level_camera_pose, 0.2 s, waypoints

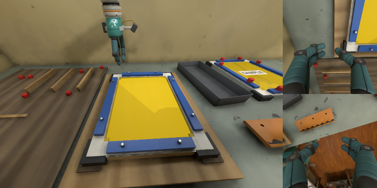R 465 43 52, 0 100 0, 98 0 -19, 60, tips 0 -39 145, 12 38 146, -12 38 146. L -96 161 417, 0 100 1, -3 1 -100, 24, tips 0 22 145, 12 -20 147, -12 -20 147. Base. Head 12 41. Camera 247, 0 66 75, 100 0 0
R616511263500600500598500481060t500500500i500500500m500500500 L476540354500600501497501400024t500500500i500500500m500500500 B500500500 E500500

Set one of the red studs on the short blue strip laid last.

L476540354500600502497502400025t500501500 B502524475
